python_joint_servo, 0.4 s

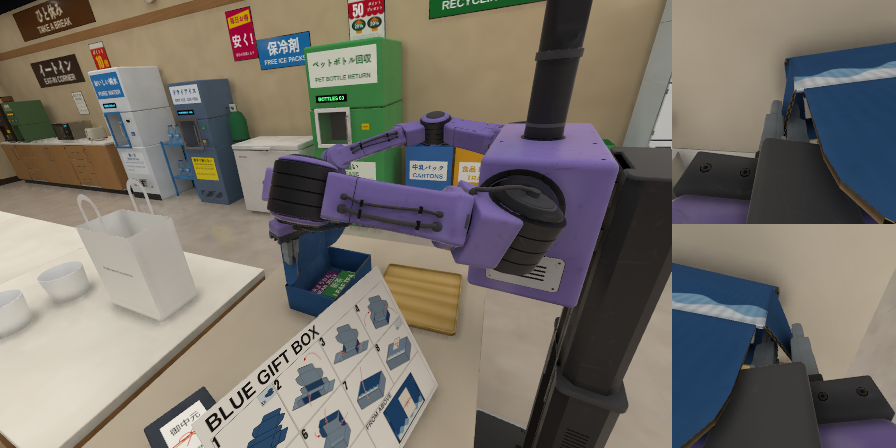R joints 99 27 73 77 -58 -89 49, 606 -131 200, 12 0 -99, 43 -90 5, 19. L joints 108 29 61 85 -55 -81 57, 583 142 197, 12 1 -99, -28 -96 -5, 7. Torso joints 813. Base. Camera 58 687 637, 50 -75 -43, -85 -52 -9
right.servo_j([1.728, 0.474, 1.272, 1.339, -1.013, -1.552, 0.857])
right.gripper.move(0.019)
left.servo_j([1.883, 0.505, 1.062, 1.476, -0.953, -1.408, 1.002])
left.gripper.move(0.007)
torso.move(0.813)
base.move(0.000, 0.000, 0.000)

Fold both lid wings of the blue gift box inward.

right.servo_j([1.771, 0.570, 1.115, 1.726, -1.550, -1.194, 1.602])
right.gripper.move(0.012)
left.servo_j([1.986, 0.462, 0.863, 1.792, -1.483, -1.083, 1.846])
left.gripper.move(0.004)
torso.move(0.812)
base.move(0.000, 0.000, 0.001)
